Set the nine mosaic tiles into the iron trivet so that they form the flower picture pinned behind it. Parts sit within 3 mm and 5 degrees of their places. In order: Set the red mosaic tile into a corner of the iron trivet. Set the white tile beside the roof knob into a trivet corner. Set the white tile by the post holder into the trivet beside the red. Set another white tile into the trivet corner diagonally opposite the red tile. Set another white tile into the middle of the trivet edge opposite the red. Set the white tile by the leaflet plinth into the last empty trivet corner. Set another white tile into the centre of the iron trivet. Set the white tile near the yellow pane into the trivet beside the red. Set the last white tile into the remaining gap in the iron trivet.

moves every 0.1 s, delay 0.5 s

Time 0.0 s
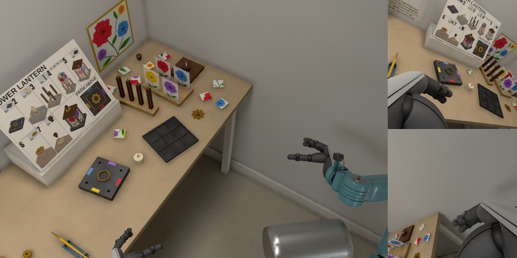C553 R578737412420530552559535572096t515488623i521606624m504606625e663747379 L460757347558533574581466452096t515512623i521394624m504394625e453798266

hold
R500499500 L500499500
R500495499e499497500 L500496499e504494493
R500491498e498494499 L500492498e506487488
R500487497e499491498 L500488498e506483487
R500485499e499488496 L500485499501500500500e504479488
R500481500501500500500e499485495 L500481499e503476487
R500477498e500482493 L500478499e502471487
R500475499e499480492 L500475499e501468489
R500475500e498481493 L500475500e499470491
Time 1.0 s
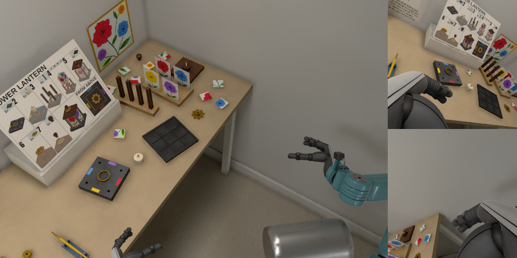C553 R578734411420529552559535572096t515488623i521606624m504606625e663745379 L461754347558533574581466452096t515512623i521394624m504394625e455793262

R500477500e498482494 L500477500e499472492
R500479499e500482493 L500479499e499474492
R500480500e500481493 L500479499e499475492
R500478500e500480492 L500478500e499473493
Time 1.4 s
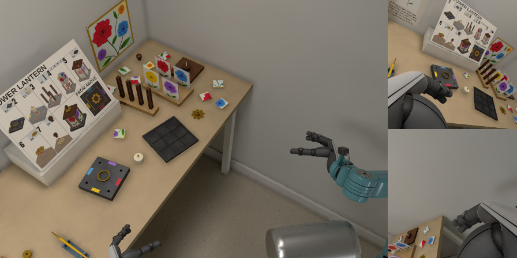C553 R578724411420529552559534573096t515488623i521606624m504606625e662737376 L461744346558532574581467451096t515512623i521394624m504394625e456781257

R500481500e500483494 L500481500e499476493
R500481500e500483494 L500481500e499476493
R500478500e500481493 L500479500e498474494
R500479500e500480493 L500479500e498475494
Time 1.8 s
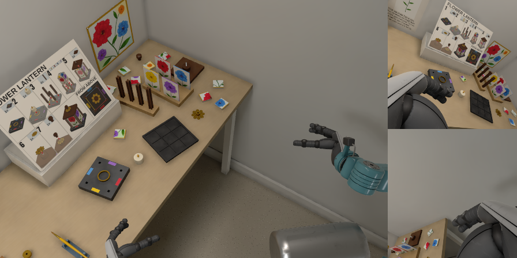C553 R578715410420529552559534573096t515488623i521606624m504606625e662729373 L461735346558532575581467451096t515512623i521394624m504394625e455769254

R500479500e500480493 L500479500e499474494
R500480500e500481494 L500480501e499475494
R500481500e500482494 L500480500e499475494
R500479500e499481494 L500479500e498475495
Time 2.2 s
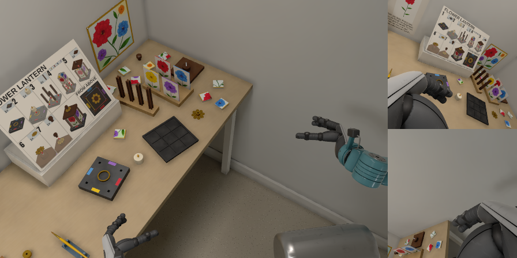C553 R578706411420529552559534573096t515488623i521606624m504606625e662720370 L461726346558532575581466451096t515512623i521394624m504394625e455758251

R500479500e499481494 L500479500e498475495
R500480501e500481494 L500480500e499475495
R501479501e500481494 L501479500e499475495
R501480500e499481495 L500479501e498475496
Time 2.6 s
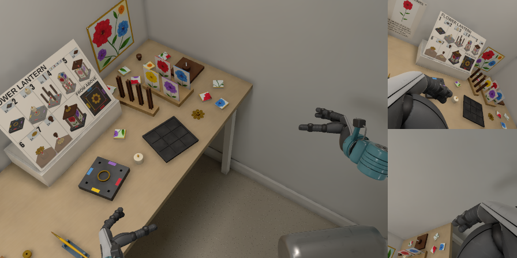C553 R578697411420529552559535573096t515488623i521606624m504606625e662712367 L461717346558532574581467451096t515512623i521394624m504394625e454747248

R500479500e499480495 L500479501e498475496
R500479501e499479494 L500479500e499474495
R500480501e499480495 L500480500e499475495
R500479500e499480495 L500479501e499474496
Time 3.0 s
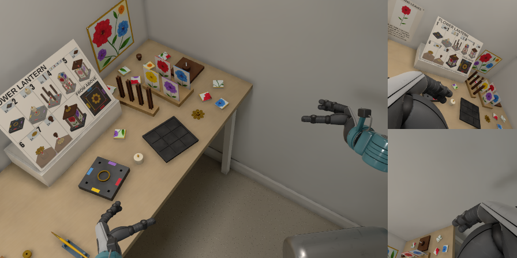C553 R578687411420529552559535573096t515488623i521606624m504606625e661704365 L461707346558532574581466451096t515512623i521394624m504394625e453736246

R500479500e499480495 L500479501e499474496
R500480501e499481495 L500480500e499475496
R500481501e499481496 L500479500e499476497
R500481501e499481496 L500480501e499475497
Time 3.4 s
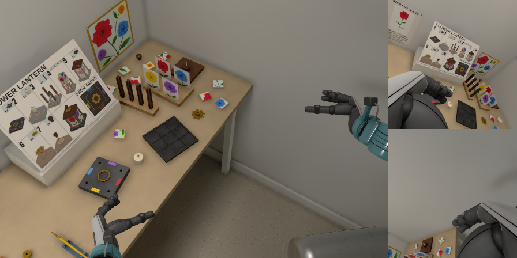C553 R578679411420529552559534573096t515488623i521606624m504606625e661695362 L461699346558532575581466451096t515512623i521394624m504394625e453725245

R500479500e498480496 L500479501e499474497
R500480500e498480496 L500480500e499474497
R500480501499500500500e499480496 L500479500e500474496
R500481501e499480497 L500481501e500474496
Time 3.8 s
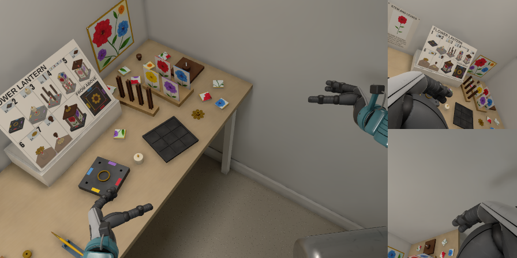C553 R578669411420529552559535573096t515488623i521606624m504606625e661687360 L461689347558532575581467451096t515512623i521394624m504394625e452714243

R500484501e500482497 L499484501499500500500e501475495
R500487501e501486498 L500487501e502478495
R500491501e500491499 L500490500e502484496
R500495501 L500494500e501491498
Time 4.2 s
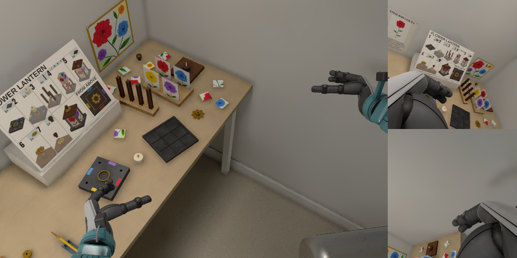C553 R578660411420529552559535572096t515488623i521606624m504606625e660678359 L461680347558532574581466451096t515512623i521394624m504394625e452703242

Le501496498
hold
L500500500
hold
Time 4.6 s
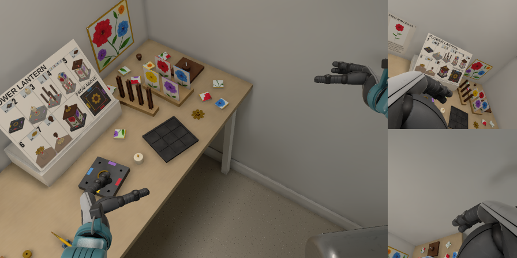C553 R578654412420530552559535572096t515488623i521606624m504606625e660672358 L461674347558533574581466452096t515512623i521394624m504394625e452693240

hold
hold
R498501500499499501500
R495505499497497503500
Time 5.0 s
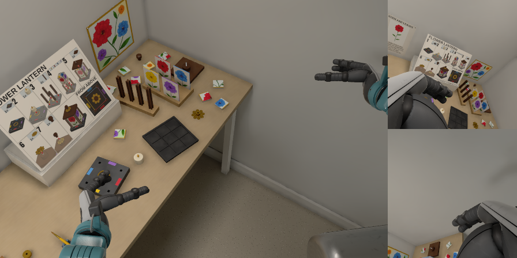C553 R578654412420530552559535572096t515488623i521606624m504606625e660671358 L461674347558533574581466452096t515512623i521394624m504394625e453692239

R492509497495495505500
R489513495492494508500
R485516493489492511500
R482519491486489514500
R480519488483488517500
R480519485480487520500
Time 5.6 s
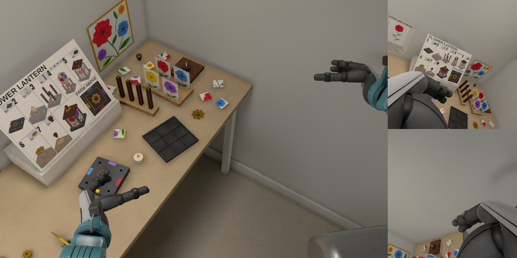C553 R576655411417529548556539573096t515488623i521606624m504606625e660673359 L460674347558533574581466452096t515512623i521394624m504394625e453692239

R481516481477487523500e505528505
R483512479474487526500e505531504
R487508479470487529500e505535503
R492503480467487531500e506540501
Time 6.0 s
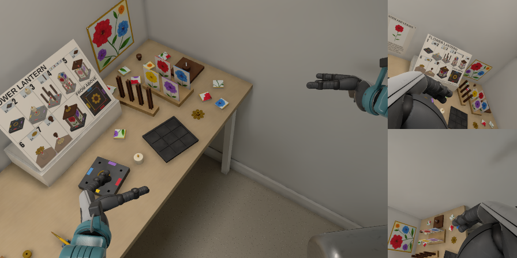C553 R569662407407520532537561570096t515488623i521606624m504606625e661681361 L460674347558533574581466452096t515512623i521394624m504394625e453692239

R500496483464489533500e506541498
R508491488461490534500e506544495
R517488495459490536500e507545492
R526488504456492537500e508547488
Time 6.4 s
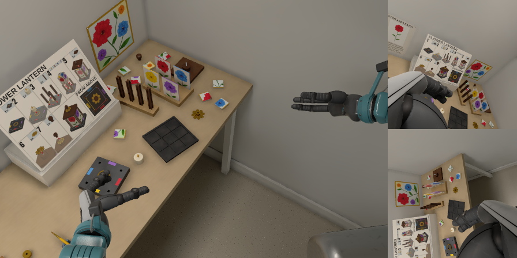C553 R561668398401493511498589545096t515488623i521606624m504606625e662695363 L461674347558533574581466452096t515512623i521394624m504394625e453693240

R536490514453493537500e508547484
R544495522452493538500e508547479
R552504531451495538500e508545475
R559515538450496537500e508543472
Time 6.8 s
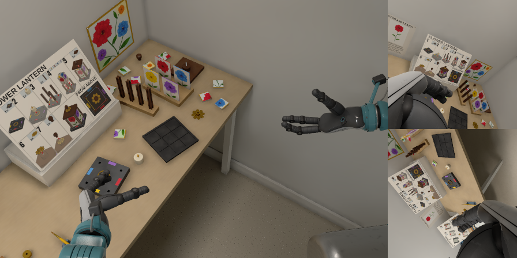C553 R564663392417446515444581482096t515488623i521606624m504606625e665713362 L460674347558533574581466452096t515512623i521394624m504394625e453692239

R563527541450496537500e508540468
R564540541450497537500e508537465
R564552538450498537500e508534463
R562564533451499536500 L500500500
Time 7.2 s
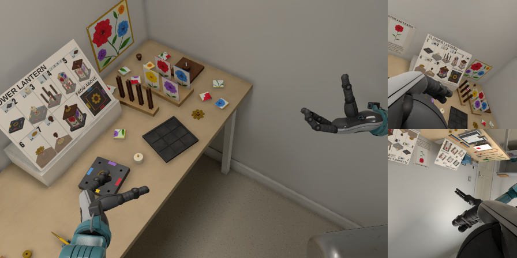C553 R583660403449434556421510440096t515488623i521606624m504606625e669732353 L460674347558533574581466452096t515512623i521394624m504394625e453692239

R558572526453500534500
R553577516454501533500
R547580506456501532500e507517459
R541580496458502530500
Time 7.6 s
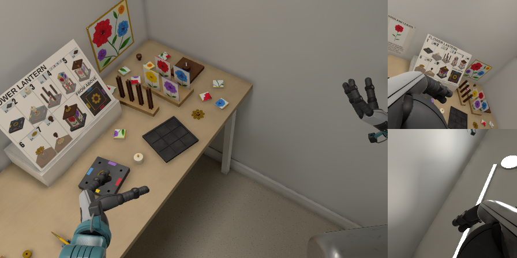C553 R608675419471465589437437455096t515488623i521606624m504606625e674748338 L461674347558533574581466452096t515512623i521394624m504394625e453692239

R534578487461502528500
R529572481463503526500e506507463
R524565476465503524500
R520557472468504523500
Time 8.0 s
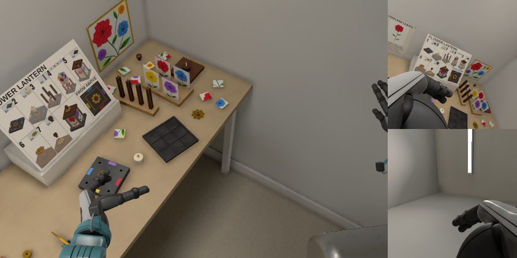C553 R632708429474520594480403515096t515488623i521606624m504606625e678756321 L461674347558533574581466452096t515512623i521394624m504394625e452692240

R519547471471504522500e506498472
R518537472475504521500e506497476
R516528474479505519500e507494479
R513521478482505516500
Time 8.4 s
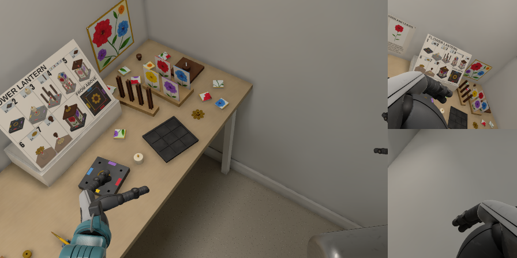C553 R646742422460556573518427566096t515488623i521606624m504606625e682758305 L461674347558533574581466452096t515512623i521394624m504394625e453692240

R511514482485504513500
R509509486488503511500
R506506489492503508500
R504504493495502505500
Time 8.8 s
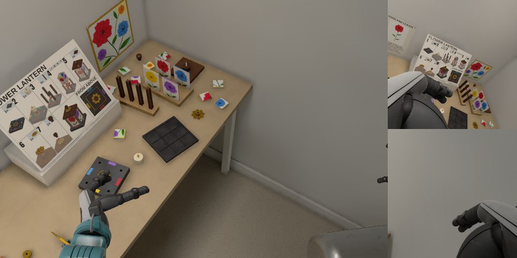C553 R654762409443565550540469586096t515488623i521606624m504606625e685757294 L461674347558533574581466452096t515512623i521394624m504394625e453692240

hold
hold
R500500500
R500500500500500500500
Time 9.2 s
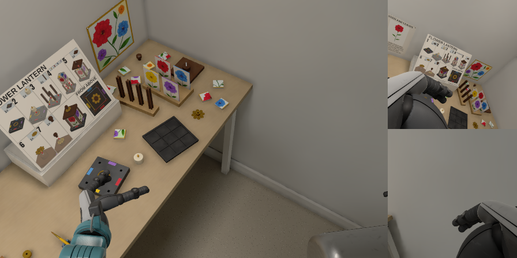C553 R658767401433562540548496587096t515488623i521606624m504606625e687755289 L461674347558533574581466452096t515512623i521394624m504394625e453692239

hold
R500500500 B502500501
B507499506
B515497514
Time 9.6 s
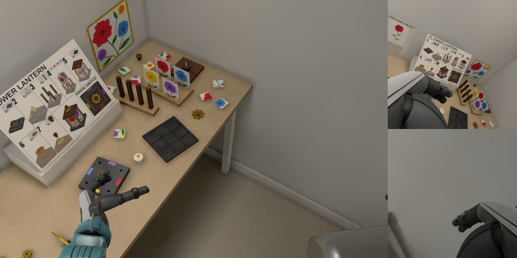C553 R658768400432562539549500587096t515488623i521606624m504606625e687755289 L461674347558533574581466452096t515512623i521394624m504394625e453692239

B525496522
B533495529
B540494536
B547493542
B553492547
B558492551
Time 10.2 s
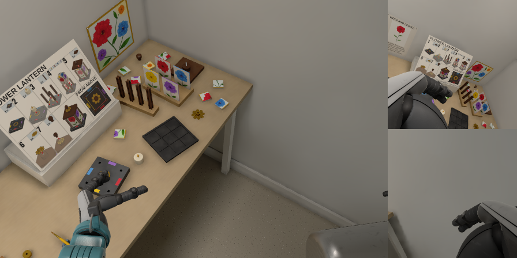C553 R655768407430561537547499588096t515488623i521606624m504606625e687755300 L459674348556533576582466454096t515512623i521394624m504394625e455692241

B561492555
B564491557
B566491559
B567491559
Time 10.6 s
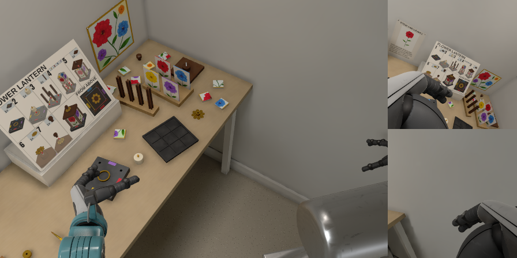C553 R637768439426561527534500594096t515488623i521606624m504606625e684755335 L451674354545533583588466466096t515512623i521394624m504394625e461692247

B566492559
B564492557
B561492555
B557492551
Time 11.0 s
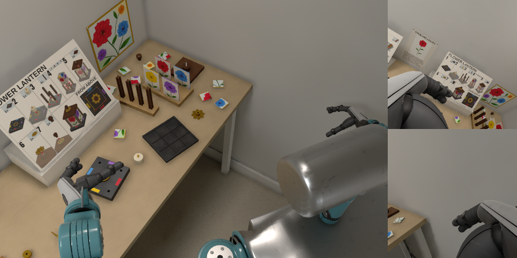C553 R608768477422561514517500599096t515488623i521606624m504606625e673755382 L440674360530533590592466482096t515512623i521394624m504394625e469692256

B553492547
B547493541
B540494535
B532495529
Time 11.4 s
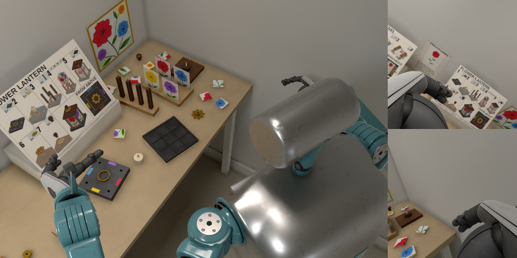C553 R576768506421562501501500600096t515488623i521606624m504606625e652754428 L428674364515533593594466497096t515512623i521394624m504394625e474692267

B524496522
B516497515
B507499507
hold
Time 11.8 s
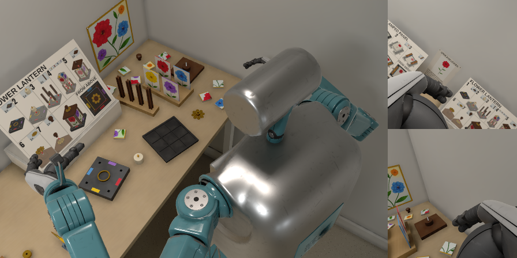C553 R544768527422562490487500599096t515488623i521606624m504606625e633754458 L418674366502533594594466510096t515512623i521394624m504394625e477692276

hold
hold
hold
hold
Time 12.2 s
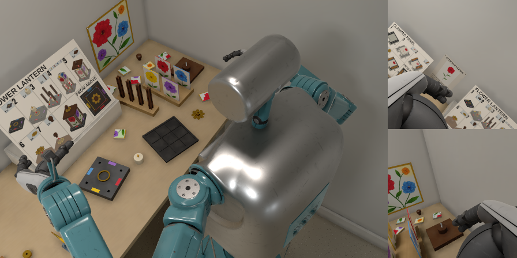C553 R530768535423562485481500598096t515488623i521606624m504606625e624754469 L414674366496533594593466516096t515512623i521394624m504394625e478692279

hold
hold
Rm500497500
Ri498500500m500480498
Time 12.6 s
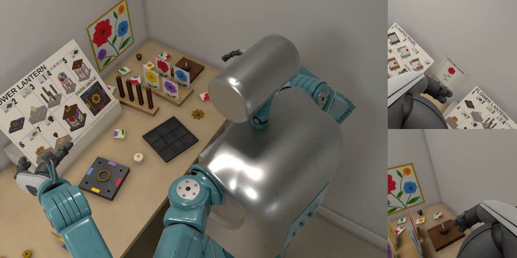C553 R530768534423562485481500598096t515488623i521606624m504606625e624755468 L414674365496533594593466516096t515512623i521394624m504394625e478692278

Ri496500500m500453483
Ri495500500m502444459
Rm502460454
Ri498500500m502484467
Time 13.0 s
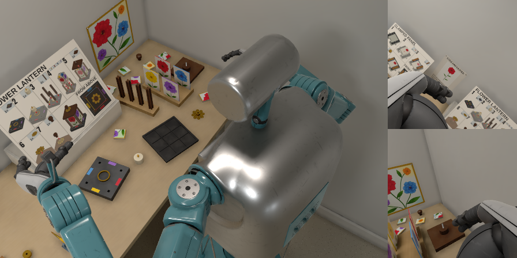C553 R530768534423562485481500598096t515488623i521606624m504606625e624755468 L414674366496533594593466516096t515512623i521394624m504394625e478692279

hold
hold
R499506501500499500500t500501500i499499500
R497512502500498500500t500506501i499493501m500500499
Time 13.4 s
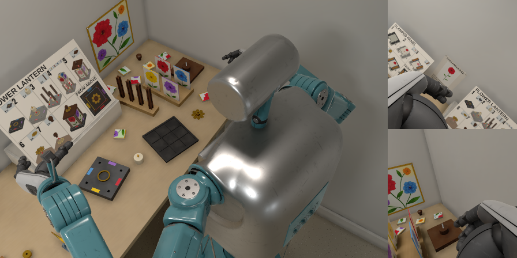C553 R530768534423561485481500598073t515488623i516605624m506547589e624755468 L414674366496533594593466516096t515512623i521394624m504394625e478692279

R496520503500496500500t500512501i500489501
R494527503500494501500t500515501i500486501
R492536504500493501500t500513500i500487500
R492541505500492500500t500503500i500496500
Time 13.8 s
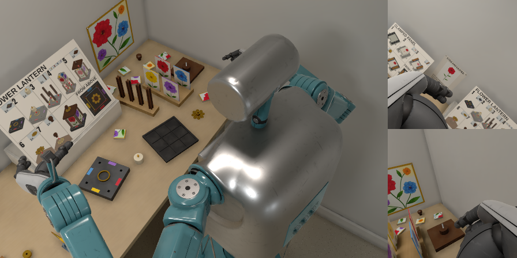C553 R530769534423561485481500598071t515488623i515605624m506543575e624755468 L414674366496533594593466516096t515512623i521394624m504394625e478692279

R492538505500492500500t500515500i501484500m500500498
R494531504500494501500t500503500i500498500m500500501
R495523502500496500500t500514500i500488500m500500499
R497516501500497500500t500498500i500505500m500500501
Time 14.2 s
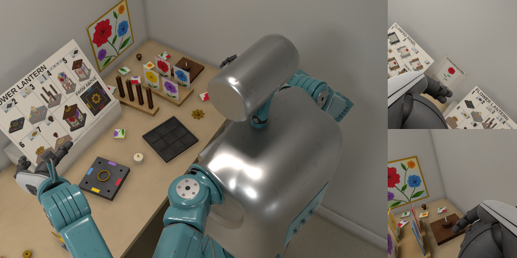C553 R527783536424561477471500596046t515505624i515588625m506544574e622755471 L414674366496533594593466516096t515512623i521394624m504394625e478692279

R498509501500498500500i500504500
R499505501
hold
hold
